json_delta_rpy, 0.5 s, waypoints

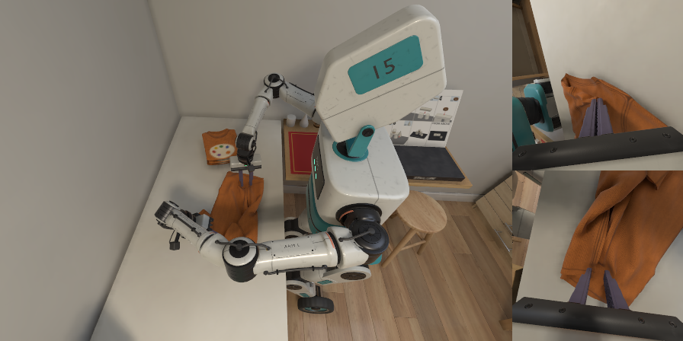R 396 -151 796, 0 1 -100, 97 22 0, 30. L 460 144 809, -57 -5 -82, 82 3 -57, 2. Base. Camera 309 506 1675, 4 -64 -77, -100 -8 1

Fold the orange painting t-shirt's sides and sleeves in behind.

{"right": {"position": {"x": 9.1, "y": 1.6, "z": -2.1}, "rotation": {"roll": -0.2, "pitch": 0.2, "yaw": 0.0}, "grip": 0.35}, "left": {"position": {"x": 0.2, "y": 0.0, "z": 0.0}, "rotation": {"roll": 0.0, "pitch": 0.1, "yaw": 0.0}, "grip": 0.00}}
